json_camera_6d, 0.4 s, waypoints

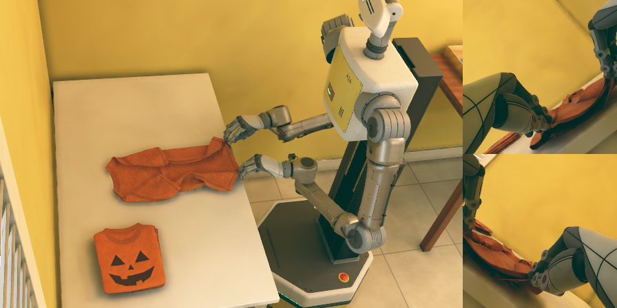R -8 -49 2170, -76 63 19, -49 -36 -79, 0, tips 18 46 134, 26 52 135, 5 54 137, -11 52 131. L 39 67 2069, -84 40 37, 54 56 63, 0, tips 18 -49 135, 27 -56 136, 8 -50 134, -11 -51 132. Base. Camera 2365, 12 -68 -72
{"right": {"position": [-0.008, -0.049, 2.170], "rotation": [0.431, 0.693, -0.578, -0.490, -0.358, -0.795], "gripper": 0.000, "thumb": [0.018, 0.046, 0.134], "index": [0.026, 0.052, 0.135], "middle": [0.005, 0.054, 0.137], "ring": [-0.011, 0.052, 0.131]}, "left": {"position": [0.039, 0.067, 2.069], "rotation": [-0.046, -0.728, 0.684, 0.545, 0.556, 0.628], "gripper": 0.000, "thumb": [0.018, -0.049, 0.135], "index": [0.027, -0.056, 0.136], "middle": [0.008, -0.050, 0.134], "ring": [-0.011, -0.051, 0.132]}, "base": [0.000, 0.000, 0.000]}

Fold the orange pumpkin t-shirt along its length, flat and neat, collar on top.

{"right": {"position": [0.014, -0.040, 2.190], "rotation": [0.430, 0.692, -0.579, -0.456, -0.387, -0.801], "gripper": 0.000, "thumb": [0.023, 0.083, 0.114], "index": [0.019, 0.032, 0.124], "middle": [0.005, 0.040, 0.128], "ring": [-0.011, 0.052, 0.131]}, "left": {"position": [0.058, 0.078, 2.090], "rotation": [-0.040, -0.728, 0.685, 0.515, 0.572, 0.638], "gripper": 0.000, "thumb": [0.023, -0.089, 0.114], "index": [0.019, -0.031, 0.124], "middle": [0.006, -0.042, 0.130], "ring": [-0.011, -0.051, 0.131]}, "base": [0.000, 0.000, 0.000]}
